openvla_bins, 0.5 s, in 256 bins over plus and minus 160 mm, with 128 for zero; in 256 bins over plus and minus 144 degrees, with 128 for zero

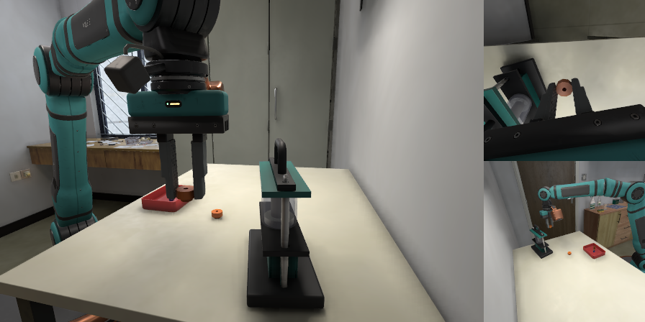R -72 35 323, 1 98 22, -100 0 8, 25. Camera 1090, -2 -98 -22

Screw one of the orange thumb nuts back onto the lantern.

193 80 104 128 122 126 34
